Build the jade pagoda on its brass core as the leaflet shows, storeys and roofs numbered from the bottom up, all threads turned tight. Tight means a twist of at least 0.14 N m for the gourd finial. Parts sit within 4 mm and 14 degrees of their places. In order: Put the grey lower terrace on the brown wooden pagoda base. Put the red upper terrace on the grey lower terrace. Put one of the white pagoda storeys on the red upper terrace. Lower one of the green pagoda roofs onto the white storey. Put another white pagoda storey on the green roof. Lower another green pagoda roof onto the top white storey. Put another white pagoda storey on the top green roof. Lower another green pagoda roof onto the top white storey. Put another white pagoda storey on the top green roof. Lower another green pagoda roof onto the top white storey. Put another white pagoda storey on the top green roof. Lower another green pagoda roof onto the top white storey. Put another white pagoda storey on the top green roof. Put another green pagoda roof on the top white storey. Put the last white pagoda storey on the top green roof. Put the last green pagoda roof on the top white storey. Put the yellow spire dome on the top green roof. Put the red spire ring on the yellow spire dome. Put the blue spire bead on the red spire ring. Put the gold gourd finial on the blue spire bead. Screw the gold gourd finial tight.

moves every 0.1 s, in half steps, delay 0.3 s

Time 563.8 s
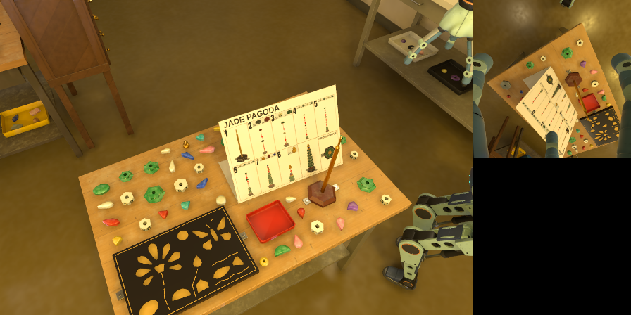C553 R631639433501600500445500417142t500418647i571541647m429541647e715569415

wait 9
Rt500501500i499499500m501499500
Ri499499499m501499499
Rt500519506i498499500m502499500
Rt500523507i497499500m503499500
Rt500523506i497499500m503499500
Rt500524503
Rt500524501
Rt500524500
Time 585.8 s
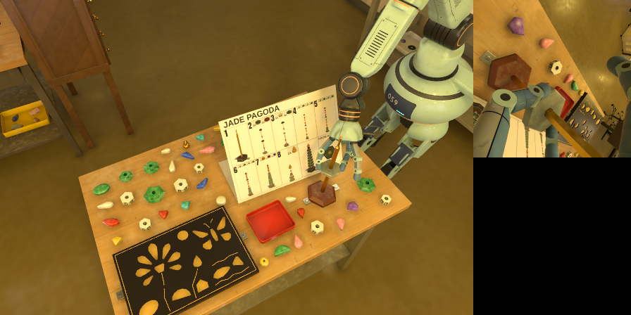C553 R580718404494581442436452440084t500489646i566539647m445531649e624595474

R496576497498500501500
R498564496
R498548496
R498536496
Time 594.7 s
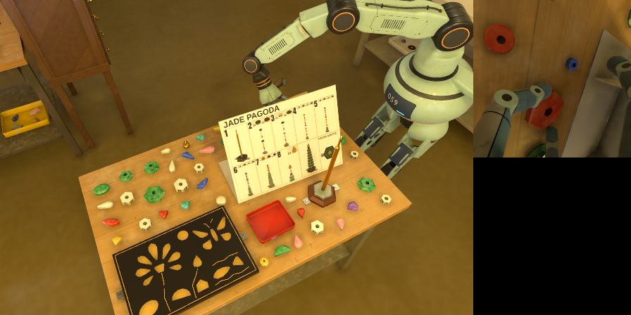C553 R543752491546579461510451413088t500490646i566539647m439535646e583650512

Rm514492502
Rm516491502
Rm516491502
Rm516491500
Rm515491500
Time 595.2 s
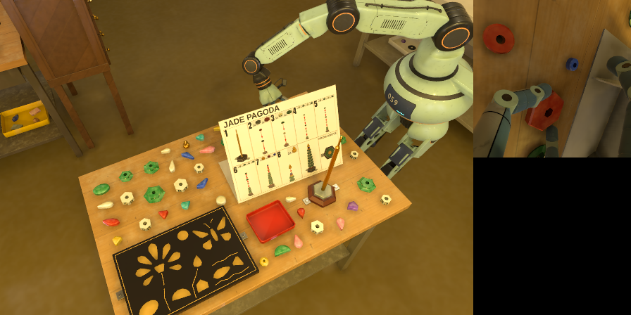C553 R543753491546579461510451413084t500490646i566539647m445532647e583650512

Rt500501500m515491500
Rt500503500
Rt500504499
Rt500506498
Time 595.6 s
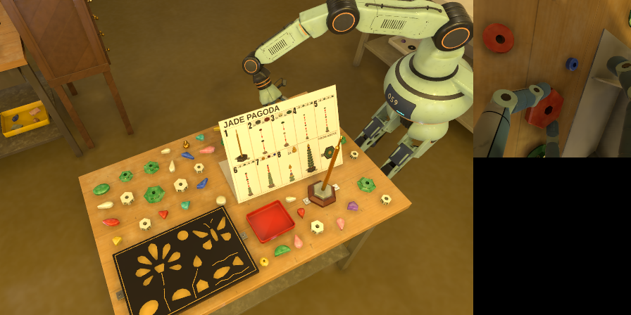C553 R543752491546579461510451413080t500489647i566539647m451529648e583650512

Rt500507497
hold
hold
R500498500
R500492500
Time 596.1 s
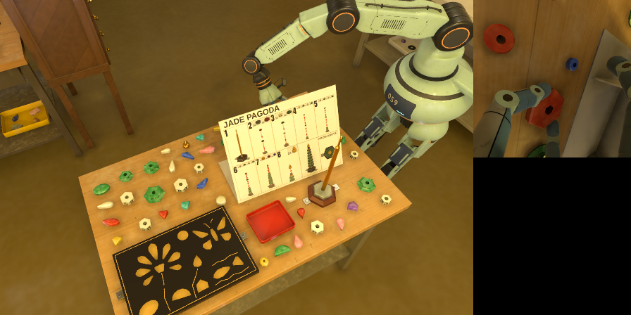C553 R543752491546579461510451413080t500490647i566539647m451530649e583650512

R500486500
R500480500
R500472500
R500460500500504500500
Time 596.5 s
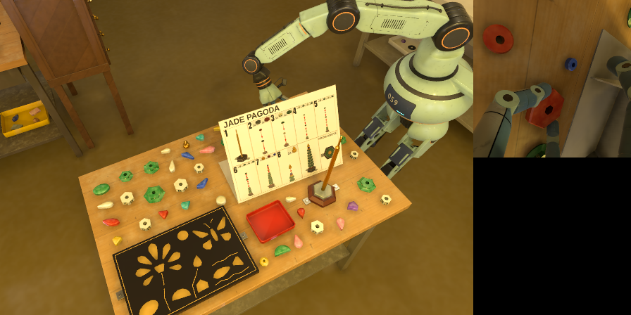C553 R543751491547579461510451413080t500490647i566539647m451530649e583649512

R496440500500514500500
R494422501500528500500
R489402501499544498500
R483386497497554499500
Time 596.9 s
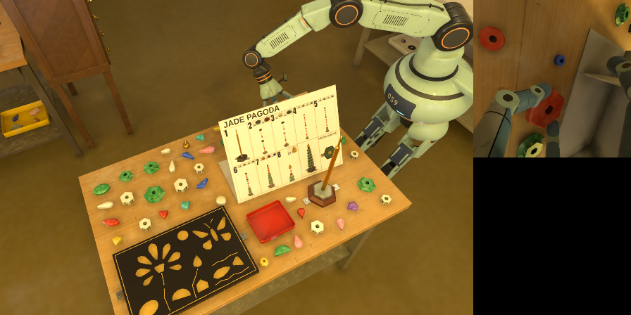C553 R543744491545579459507451413080t500490647i566539647m451530649e584644512

R481378493498560501500
R483380488500564500500
R489386481499564498500
R492392477497562499500
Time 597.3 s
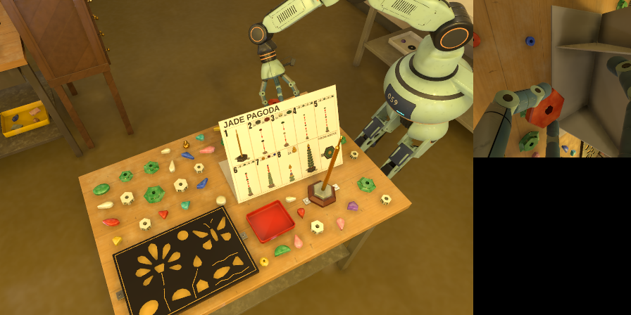C553 R539722490529579446478451416080t500490647i566539647m451530649e590625515

R495396471498562501500
R501402464498562501500
R507406455497562499500
R515412447499562498500
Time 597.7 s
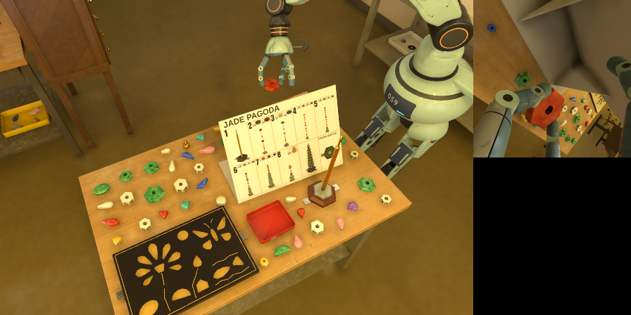C553 R536698485500579439440451436080t500490647i566539647m451530649e605602514

R522420439500564500500
R528428432500564500500
R533442429499560498500
R535456433499552498500
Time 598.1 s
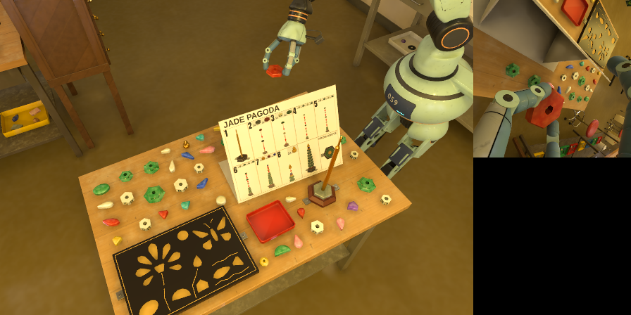C553 R537678475472579446418451471080t500490647i566539647m451530649e625584508

R530468442498544501500
R526478452498536501500
R523486460499530498500
R521490464499526498500
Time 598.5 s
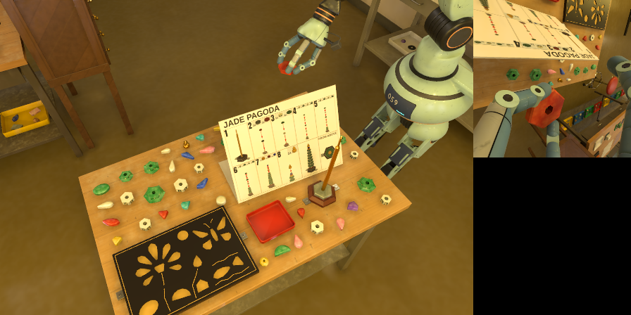C553 R544667461453580463413452507080t500490647i566539647m451530649e646574502

R520494466500524500500
R520494466500524500500
R522494463500526500500
R526496457499530498500
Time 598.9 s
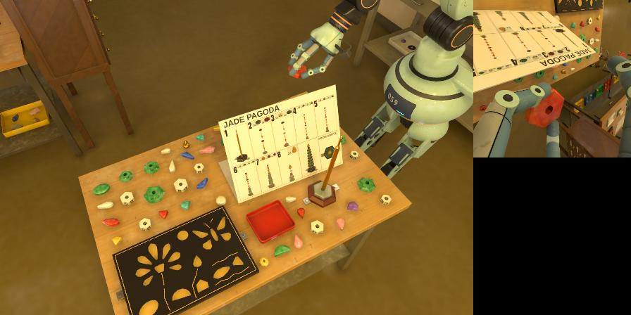C553 R549664453446580473417452526080t500490647i566539647m451530649e653573501

R533500447497538499500
R540502435498546501500
R550508419500554500500
R557514405500560500500
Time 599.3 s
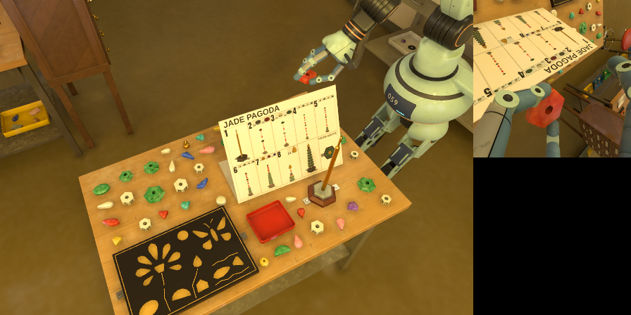C553 R554663444442580485423452543080t500490647i566539647m451530649e654573499

R562522396498562501500
R561526399498560501500
R549526413500550500500
R538526425499540498500
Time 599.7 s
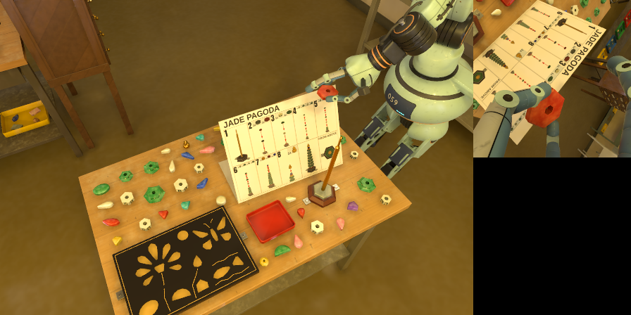C553 R565665427440580510448451570080t500490647i566539647m451530649e649576487

R523518445499526498500
R510512464500516500500
R503506483500508500500
hold
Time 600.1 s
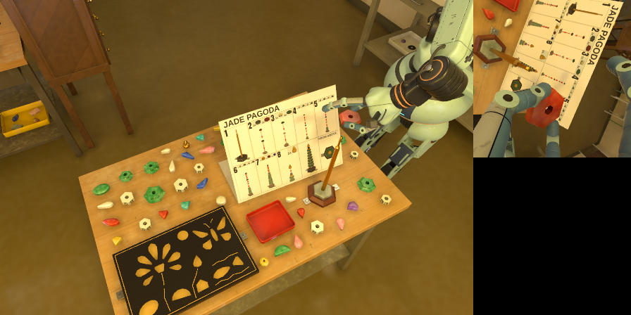C553 R575670409447579530475451584080t500490647i566539647m451530649e644588465

hold
hold
R494500496498500501500
R485500492498502501500
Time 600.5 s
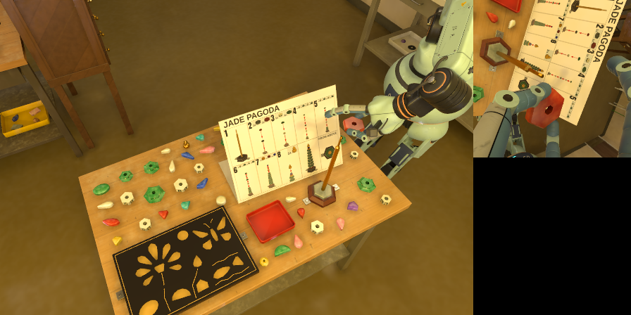C553 R576671406449579533479451585080t500490647i566539647m451530649e643592459

R478502486497502499500
R474504483496504500500
R473506484496504500500
R476506487
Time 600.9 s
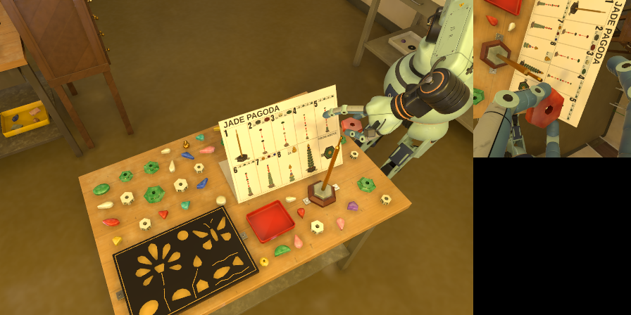C553 R574671404449580533480452586080t500490647i566539647m451530649e642593459

R484506490498500501500
R490506494498502501500
R494512496
R497520499
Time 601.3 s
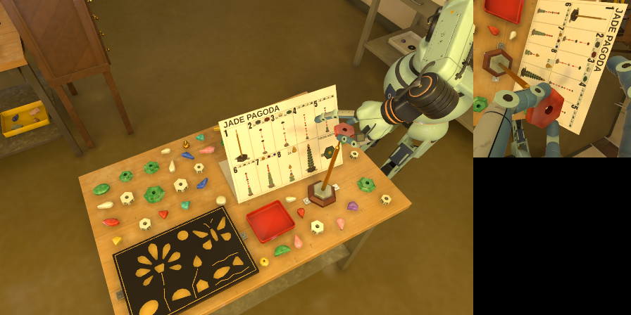C553 R569673401450581532482454587080t500490647i566539647m451530649e639597456

R500526500
R500532500
R500536500
R500538500
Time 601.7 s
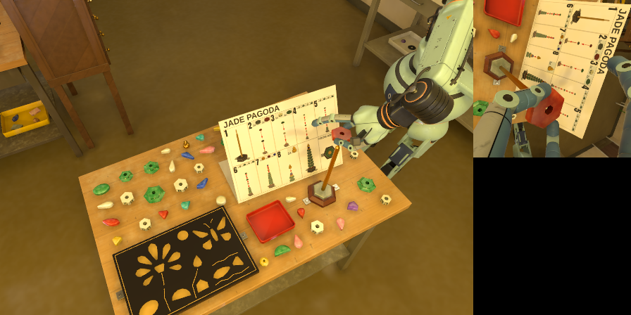C553 R568676400450581532483455588080t500490647i566539647m451530649e638599454

R502534499
R502528499
R500524500
R500522500
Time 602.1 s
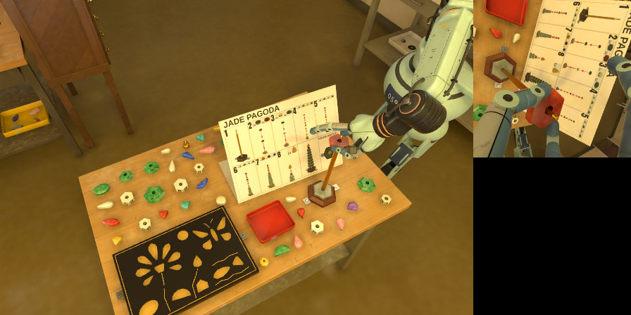C553 R568684400450581532483455587080t500490647i566539647m451530649e637601453

R500522500
R500524500
R500526500
R500528500
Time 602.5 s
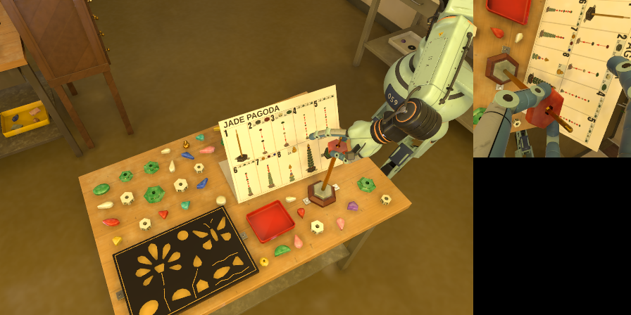C553 R568689400450581532483455588080t500490647i566539647m451530649e636603451

R500532500
R499536498
R499544498
R500556500
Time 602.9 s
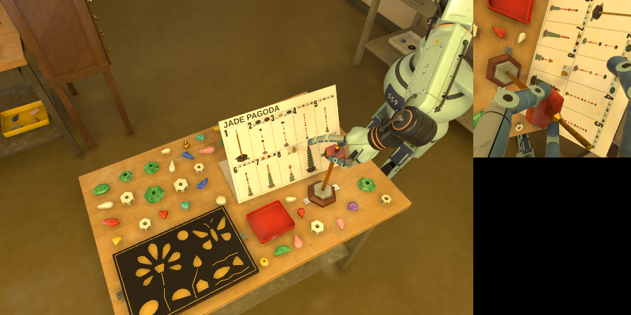C553 R568695400450581532483455588080t500490647i566539647m451530649e635605450

R497568499
R497580499
R499584498
R499586498
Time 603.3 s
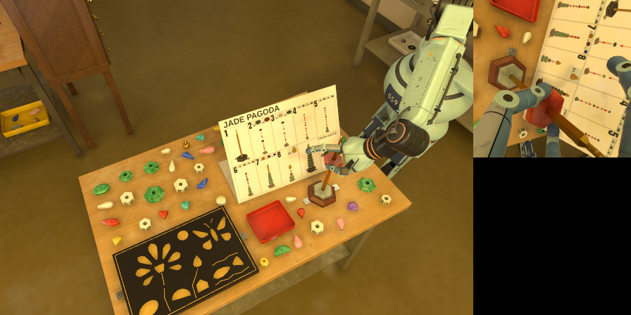C553 R568706400450581532483455588080t500490647i566539647m451530649e634609447

R497586499
R497584499
R497572499498498501500
R497562499
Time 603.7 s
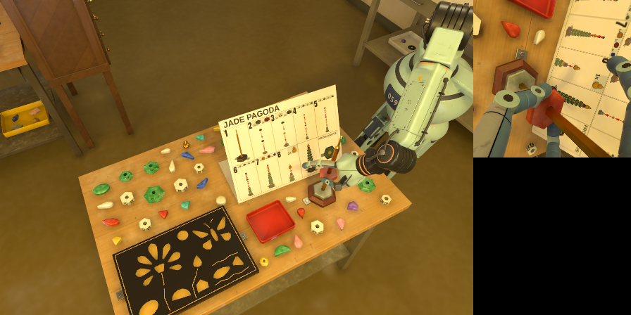C553 R568724400450581532483455587079t500491647i566539647m451530649e631619442

R497546499
R497534499
R497524499
R497514499
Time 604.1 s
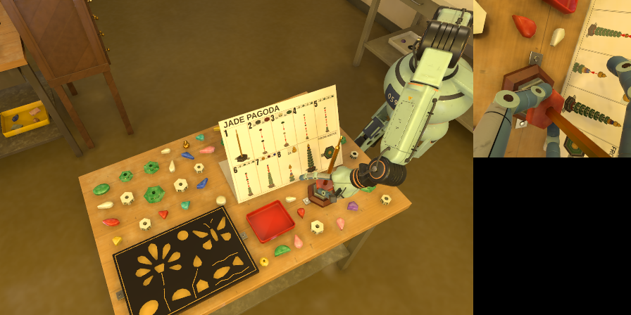C553 R568739400450581532482455587079t500491647i566539647m451530649e628629438

R497506499
hold
hold
Rt500498500m494504500
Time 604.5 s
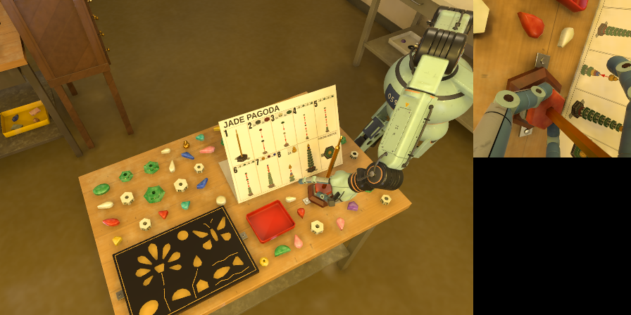C553 R568744400450581531482455588079t500491647i566539647m451531648e628633437

Rt500497500m491505500
Rt500496499m490506499
R500500500t500498500m493504499
Rt500501500m499499499
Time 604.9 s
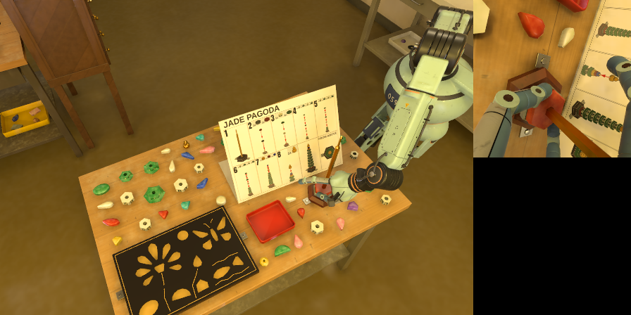C553 R568744400450581531482455588082t500490647i566539647m449532649e628633437

Rm502497499
hold
Rt500501500
hold
hold
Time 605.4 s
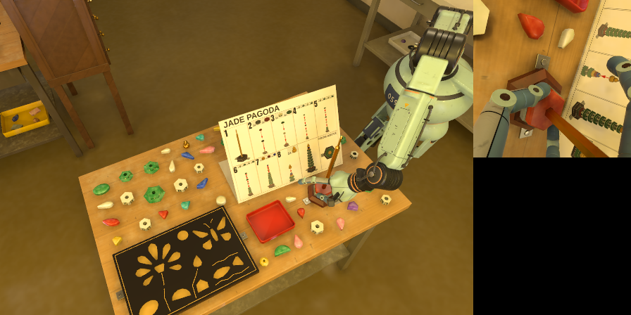C553 R568744400450581531482455588086t500489647i566539647m443534648e628633437

R503496496
R507490492
R515482489
R520476486
R531462481
R540446477500496500500
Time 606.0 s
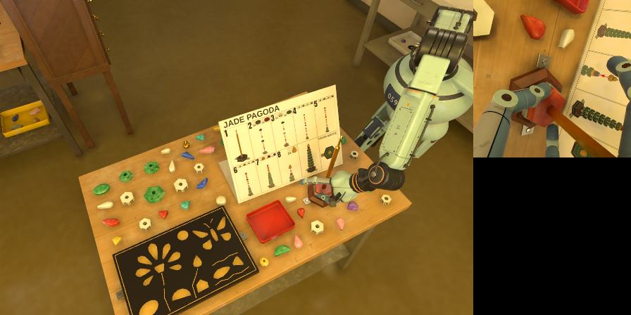C553 R569742399450581531482455588085t500490647i566539647m444533647e628633437

R547426478502492499500
R552406480502488499500
R551392487500486500500
R547386498500484500500
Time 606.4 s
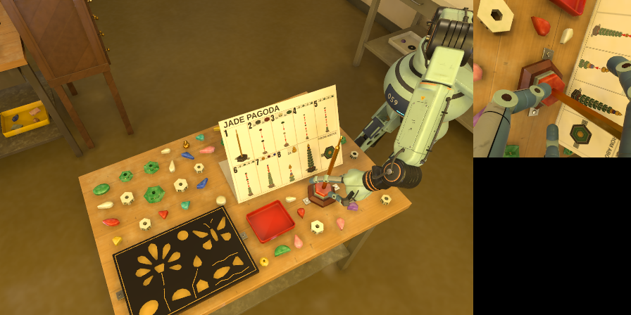C553 R576733395449581530480455587085t500490647i566539647m444533647e633627437

R541380507502482499500
R535380519502482499500
R531378532502482499500
R523382544502480499500
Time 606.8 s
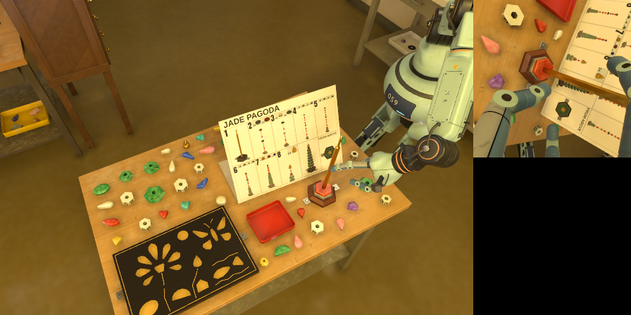C553 R587709393446581524470455584085t500490647i566539647m444533647e642609443

R511390561503480501500
R499402578503480501500
R489414594502480499500
R479430605502480499500
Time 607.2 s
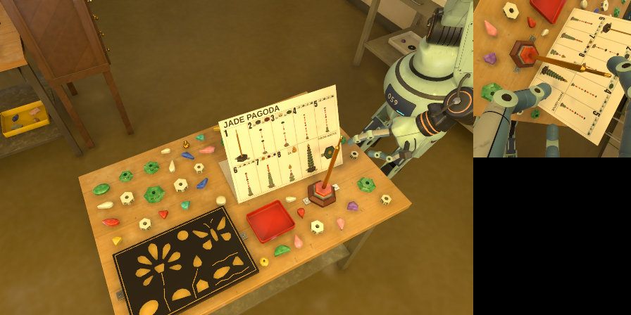C553 R593683400443581515457455578085t500490647i566539647m444533647e649590459

R468450615503480501500
R461466615503480501500
R456480618503480501500
R452490620503480501500
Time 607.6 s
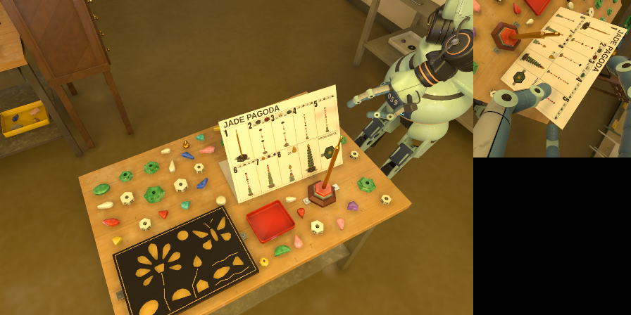C553 R589666421441580506446454570085t500490647i566539647m444533647e655575484

R451500616501482502500
R449506617501484502500
R451508612503486501500
R456506603503486501500
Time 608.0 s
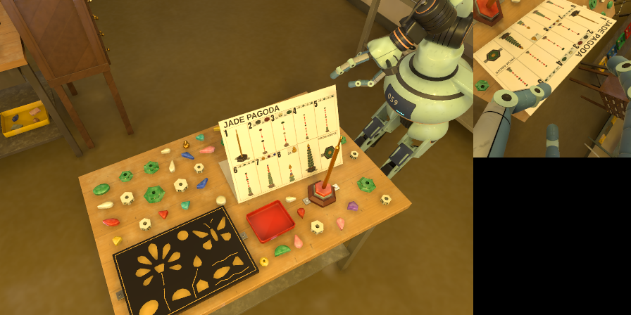C553 R580663446440580497435454561085t500490647i566539647m444533647e664570505

R467502580503490501500
R476496558503494501500
R486494535502496499500
R492492521500498500500
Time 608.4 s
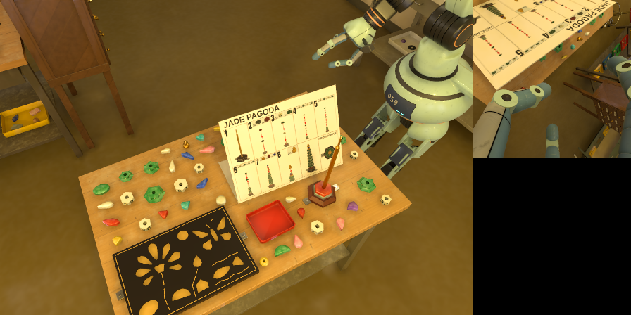C553 R570664469440580491429453553085t500490647i566539647m444533647e672569510

R498494510
hold
hold
hold
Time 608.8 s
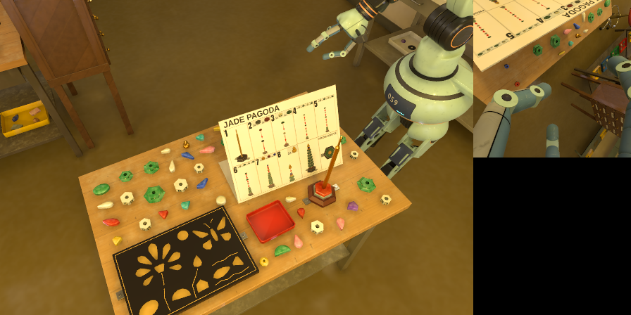C553 R567663476441580489428453551085t500490647i566539647m444533647e674569509

B500499500
B500496500
B501492500
B501487500
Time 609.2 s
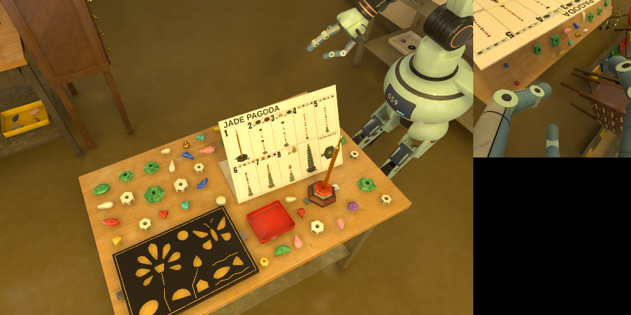C553 R567663476441580490428453551085t500490647i566539647m444533647e675569510

B501483500
B501479500
B502475500
B502471500
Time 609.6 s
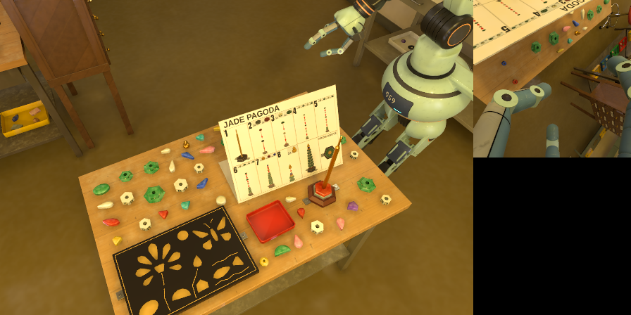C553 R565663479441580490428453551085t500490647i566539647m444533647e673569512

B502469500
B502467500
B502465500
B502464500
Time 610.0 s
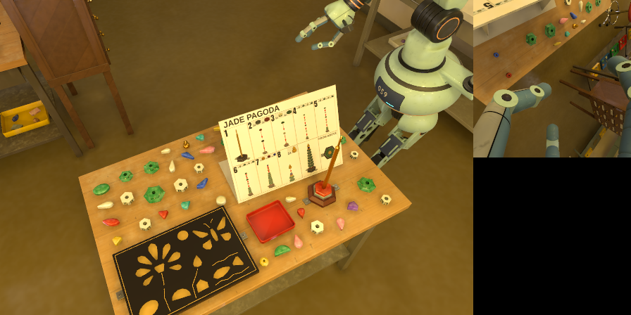C553 R559663489441580490428453551085t500490647i566539647m444533647e667569521

B502463500
B503462500
B503463499
B502464499
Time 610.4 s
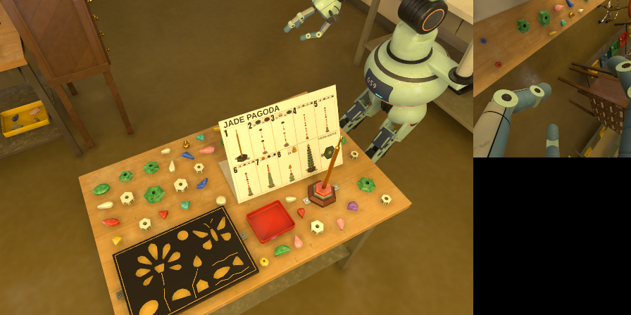C553 R551663503441580490428453551085t500490647i566539647m444533647e659569534

B502465500
B502466500
B502469500
R499500498 B502472500
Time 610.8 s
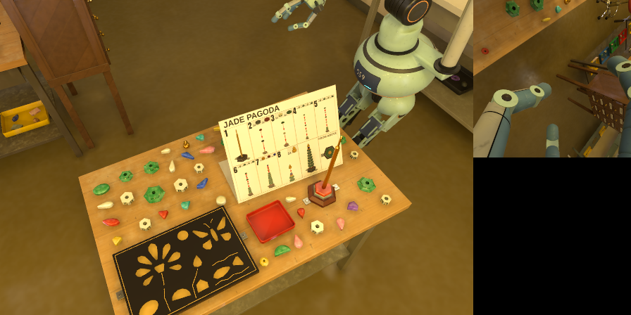C553 R542663516441580490428453551085t500490647i566539647m444533647e651569548

B502475500
B501478500
B501482500
B501487500
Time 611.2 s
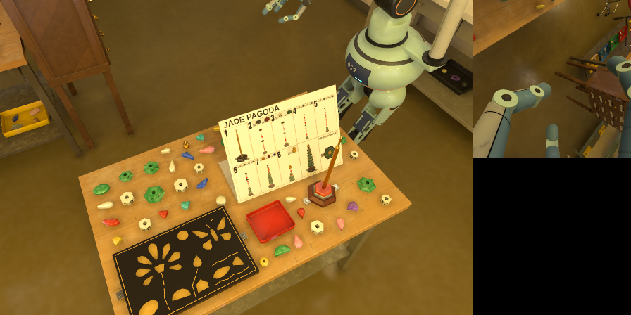C553 R535663528441580490428453551085t500490647i566539647m444533647e644569560

B501492500
B500496500
B500498502
B500497506
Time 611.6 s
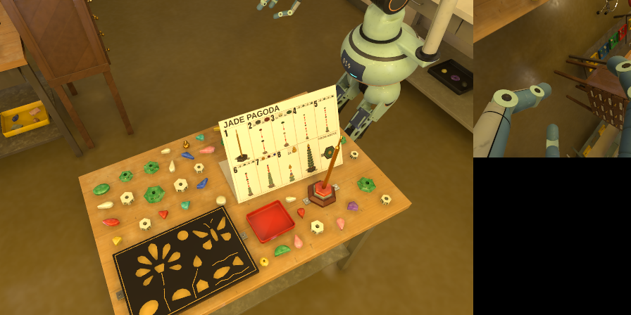C553 R531663534441580490428453551085t500490647i566539647m444533647e639569567

B500494513
B500490520
B500487527
B501484532
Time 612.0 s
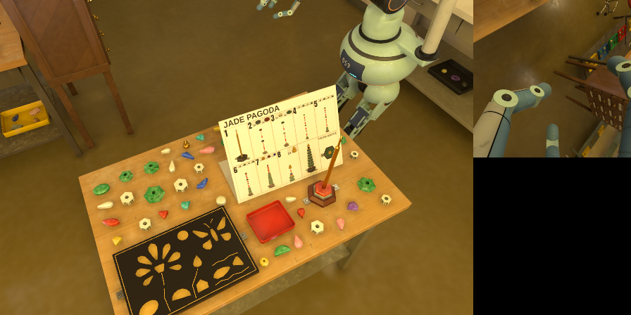C553 R532663533441580489427453550085t500490647i566539647m444533647e639569568

B501482538
B501479544
B501477550
B502474555
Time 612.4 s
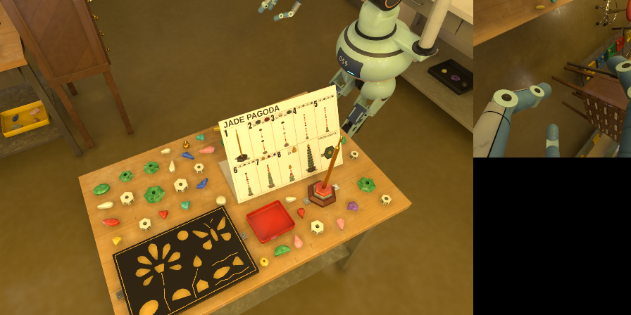C553 R532663530442580484423453544085t500490647i566539647m444533647e636569573

B502472559
B502470564
B502468568
B502466572
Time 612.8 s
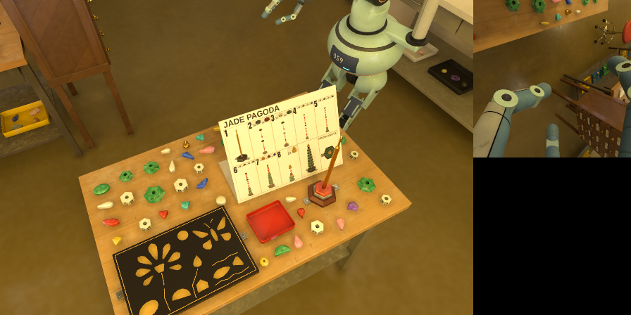C553 R533663523445580475418453531085t500490647i566539647m444533647e630569582

B503465576
B503463578
B503462580
B503462581
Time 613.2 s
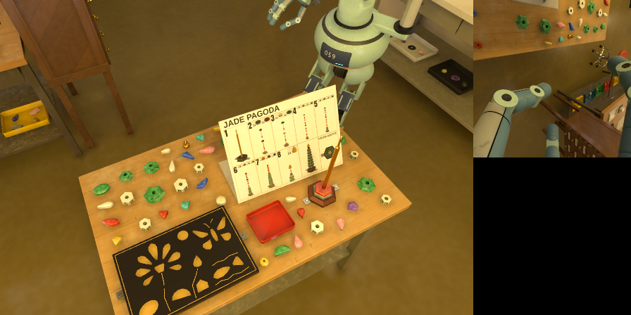C553 R537663515451580464413453513085t500490647i566539647m444533647e619569592

B504461584
B504461584
B504461584
B503461583
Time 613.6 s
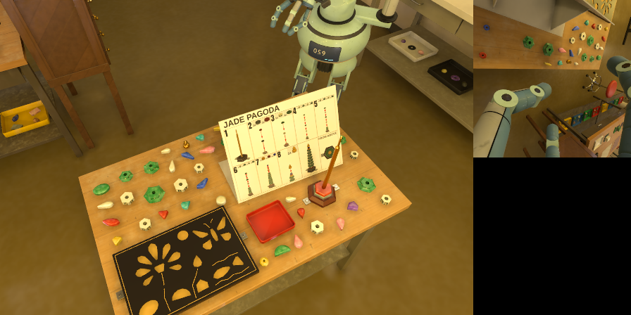C553 R543663506461580453412453492085t500490647i566539647m444533647e604569601

B503462582
B503463580
B503463579
B503464577
